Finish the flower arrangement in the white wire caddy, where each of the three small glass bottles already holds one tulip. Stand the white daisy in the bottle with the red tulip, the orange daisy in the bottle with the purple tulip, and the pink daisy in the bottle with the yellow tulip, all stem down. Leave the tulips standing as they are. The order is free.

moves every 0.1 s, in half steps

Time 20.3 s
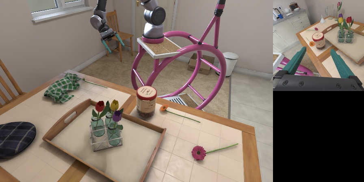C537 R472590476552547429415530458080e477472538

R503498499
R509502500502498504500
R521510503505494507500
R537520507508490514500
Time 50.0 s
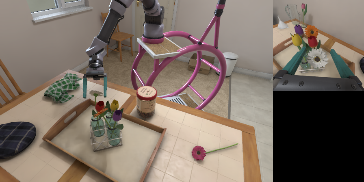C537 R453611386508549413400498490080e500506479

R501490510
R501484519
R499474534
R498468547
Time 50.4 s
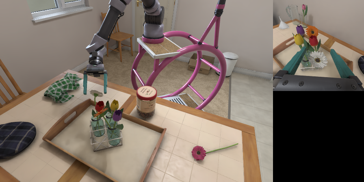C537 R453607391508549413400498490080e500503481

R494452563500498500500
R497446574502496501500
R522450567503494502500
R554462547504490500500
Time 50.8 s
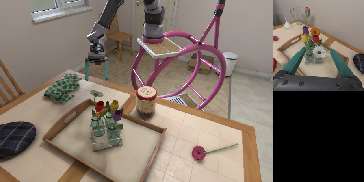C537 R455597405510550414401498487080e501491490

R583484512506486501500
R596504485506486501500
R606516468506488501500e555500480
R604518462506490501500
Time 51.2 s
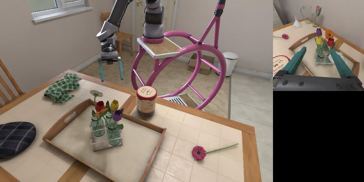C537 R475598401517554417402498478080e510487490

R602520461506490501500
R601520463503490502500
R601522463503490502500
R601524463504490500500
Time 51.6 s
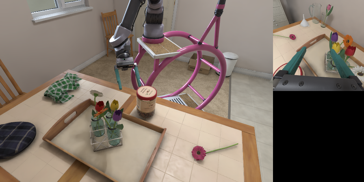C537 R496603393523557421404497471080e521489485

R600524462504492500500
R599524464503492502500
R600524465503492502500
R599524464503492502500e555522480
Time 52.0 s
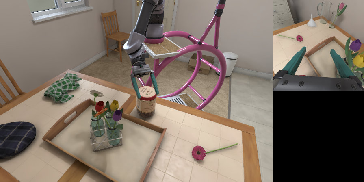C537 R515609386526559424406498466080e531492481

R600524462503492502500e556524479
R599528464503492502500e552526481
R599526464504492500500e548528481
R598528466504492500500
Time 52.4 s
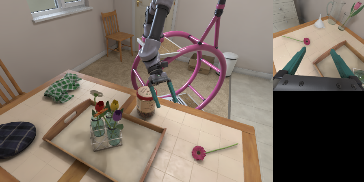C537 R538615376531562428409498459080e542498477

R598530466503494502500
R598534466503494502500
R596536465502492501500
R590540466502492501500
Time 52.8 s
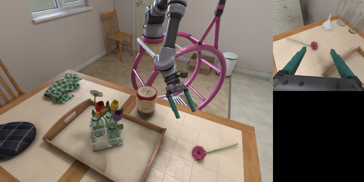C537 R558624368534564431411498454080e551506473

R591544469503492502500
R589546468503494502500
R589552468503494499500
R584556469503492499500
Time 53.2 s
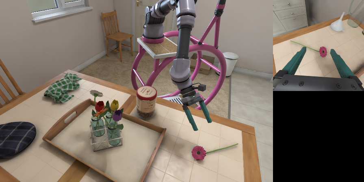C537 R578635361538566435414500450080e559518468

R583560471503492502500
R578562473503494502500
R568560477502494501500
R556554479
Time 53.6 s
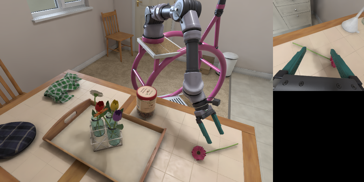C537 R593648355540568438416500445080e564535464

R543540485500496500500
R530528492
R514514496
R504502500500500500500
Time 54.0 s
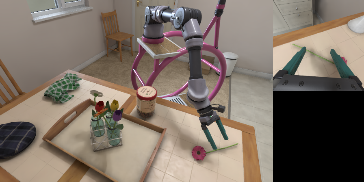C537 R598654353541568439417500444080e566544463

R499498502
hold
R501500503
R503508502
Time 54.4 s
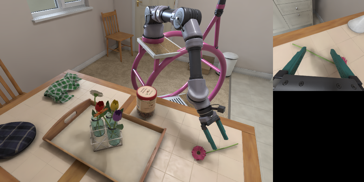C537 R598654353541568439417500444080e566544463

R507518504500498500500
R511528504
R511534504500496500500
R513538505
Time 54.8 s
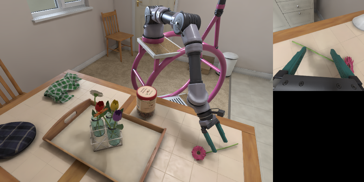C537 R601661354542569441418500442080e566550462

R510532503498498499500
R507526504
R502518501
R502512501
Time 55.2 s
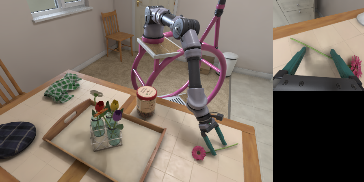C537 R602667354543568440419500442080e567556462

R501506503
hold
R500498504500502500500
R499498506500506500500
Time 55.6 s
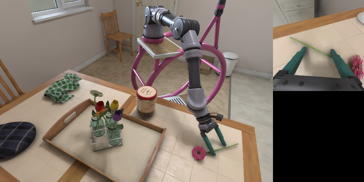C537 R602668354542568440418500442080e567557462

R499498511500508500500
R499498513500512500500
R499498518500514500500
R498498520499518502500
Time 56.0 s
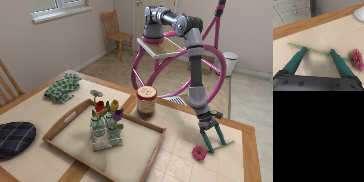C537 R601668356537568437414500449080e571554463

R498498520499520502500
R500498521500520500500
R499500522500522500500
R501500523502522501500
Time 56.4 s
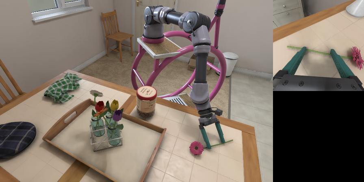C537 R601667361526568431407500464080e582551468

R503500523502522501500
R502500522500522500500
R503500523500520500500
R503500520500518500500
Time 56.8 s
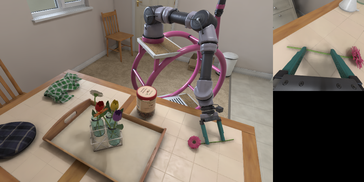C537 R601667365516568428402500478080e594551474

R504500518503518499500
R505502516503516499500
R504502514500512500500
R503502511500508500500
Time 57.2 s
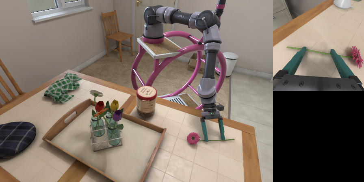C537 R602667368508568427401499488080e602553479

R502502508501506498500
hold
hold
hold
R501486503502498501500
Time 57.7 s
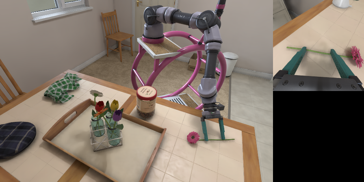C537 R602667368507568427400500490080e603553481

R498470503502496501500
R493452501503488502500
R487446499504478505500
R481452501505470507500
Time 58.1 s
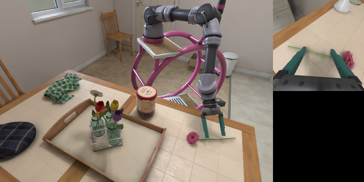C537 R600659368512570429402498481080e597543478

R480462503505464507500
R480470503507462508500
R480474503507462508500e390454459
R480478503507464508500e384464462
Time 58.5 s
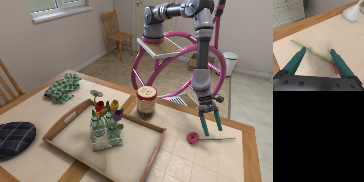C537 R596653368525574437410493456080e579531470

R478482502505464507500e383476466
R479484500505462507500e400488473
R478486499505462507500e432498482
R476490502505464507500
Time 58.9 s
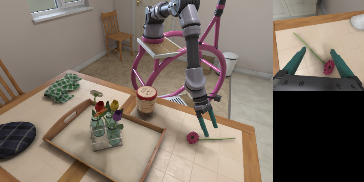C537 R592650368535577447426489434080e560528465

R475496504507464508500
R475498504506462510500
R477498503506462510500
R476498502507464508500
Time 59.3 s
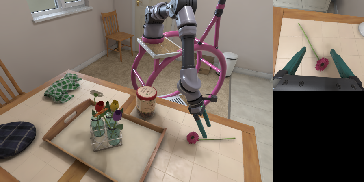C537 R586650368542582461447488416080e557531464

R477500503507464508500
R476500502506464510500
R476502502504464509500
R476502502505464507500
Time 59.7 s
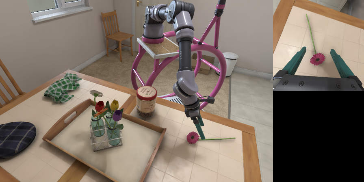C537 R582650368544586475468489406080e555538461

R475504504507466508500
R477502503505468507500
R481502501503472506500
R483502502503478506500
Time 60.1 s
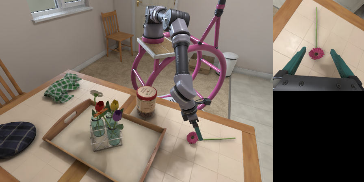C537 R576652368543590491495492400080e551548459

R491500504502486504500
R496498502
R499498502500498500500
hold
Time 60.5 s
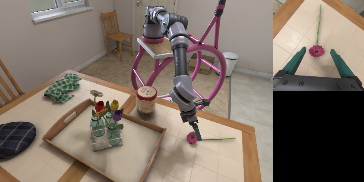C537 R574652368542590495502493400080e549551459

hold
R504514505
R502530508502500501500
R502542508
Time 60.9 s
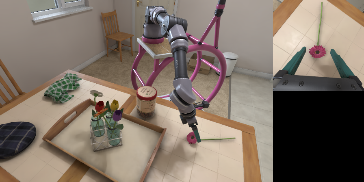C537 R575657369542591496502494400080e550554459

R501542503501502498500
R501540503501502498500
R499532502
R502522501
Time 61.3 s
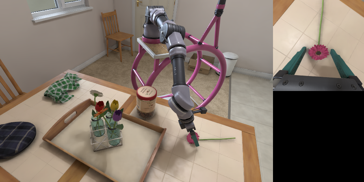C537 R575664369543590496501495400080e549562458

R500514500
hold
R499500502
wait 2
R501498503500500500497
hold
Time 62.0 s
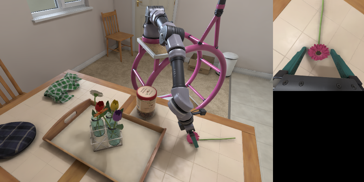C537 R575667369543590496501495400080e548565459

hold
hold
hold
R502496501499500502497
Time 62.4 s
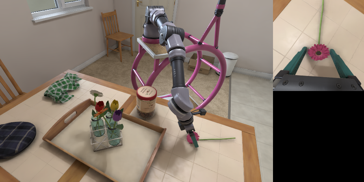C537 R575667369543590496501495400074e548565459

hold
R501496503500500500497
hold
R501498503500500500497
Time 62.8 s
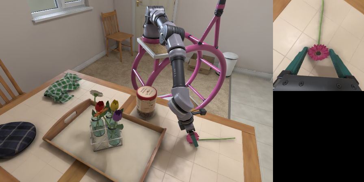C537 R575667369542591496501495400071e548564459

R502498501
hold
hold
R501498503500500500497
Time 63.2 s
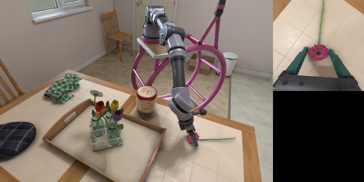C537 R575667369542591496501495400069e548565459

R501498503500500500496
hold
hold
R494488503
R484476507
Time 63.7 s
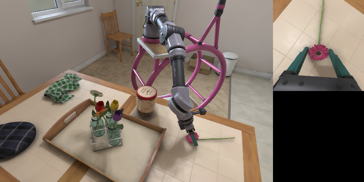C537 R574665369542591496501495400067e548564459

R472458509499500502500
R460442514498498503500
R446428518496498507500
R437422522495498513500
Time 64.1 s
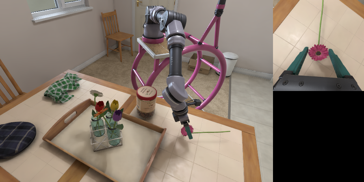C537 R566655372540591495502493400067e547548459

R431420525494498519500
R425424527492496523500
R421428526491494527500
R420432528489494531500
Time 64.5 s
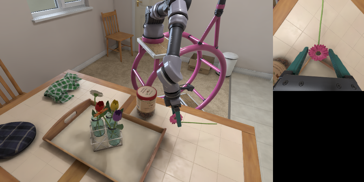C537 R548638377523597489507487401067e550526464

R418432527488496534500
R418432527487496536500
R420432528487494536500
R418430527487494536500
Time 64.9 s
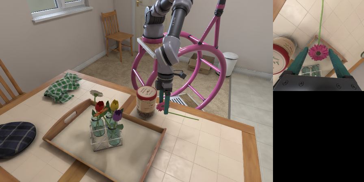C537 R530624383499598479515480403067e558510472

R418428527487494536500
R420426528487494536500
R420428528487496536500
R421428526487496536500
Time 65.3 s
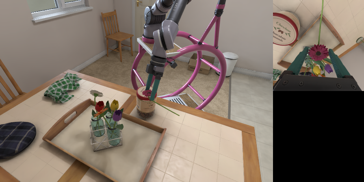C537 R515611388479593470523475406067e565499480

R423432526487494536500
R426434525487494536500
R431440525487496536500e552498522
R432444523487496536500
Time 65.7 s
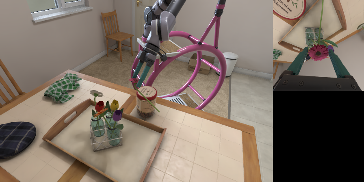C537 R499597393458582460533473410067e573495487

R433446522487496536500
R431448521487496536500
R437454517487494536500
R435458514486494538500
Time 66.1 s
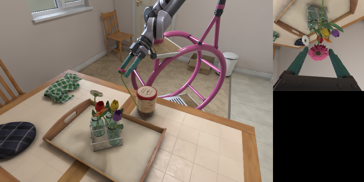C537 R483586398439561450545475414067e579495489

R437464510485496535500
R436468508485496535500e502526480
R437476501487496532500e489526475
R445484496491496525500e486530472
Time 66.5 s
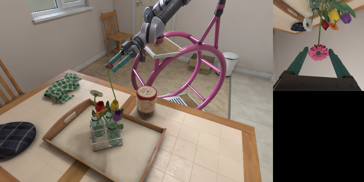C537 R471581399429543444552478418067e579500486

R460490493493498517500e489526475
R475494495497498510500e491518483
R490496497e496510491
R497498501499500502500e499504497
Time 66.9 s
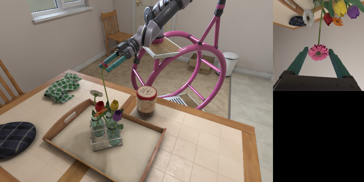C537 R464580397427535441555480419067e577504482

hold
hold
R502506501
R502516501
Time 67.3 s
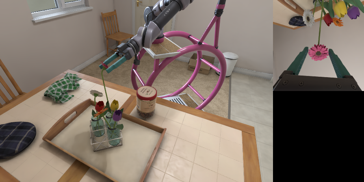C537 R464581397427535441555480419067e577504482

R503526499
R504532500
R507540499
R512546500
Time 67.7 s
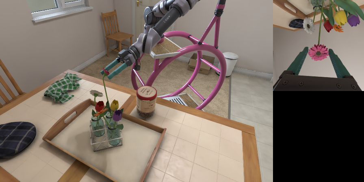C537 R465589396427535442555480419067e577510479

R513552498
R511556497
R510560494
R509560492
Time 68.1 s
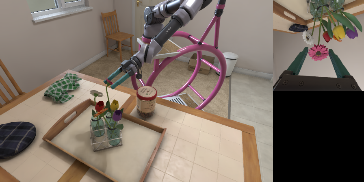C537 R467600395427535441555480419067e579519475

R508556491
R507546492
R506532497
R503520499
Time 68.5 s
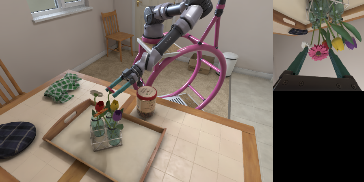C537 R469611393427535442555480419067e580529472

R503506499
R502500501
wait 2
R501498503500500500513
hold
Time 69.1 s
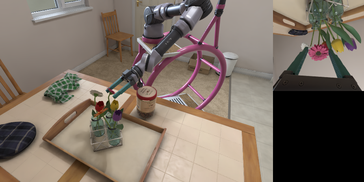C537 R469612393427535441555480419067e580530471

hold
hold
hold
hold
hold
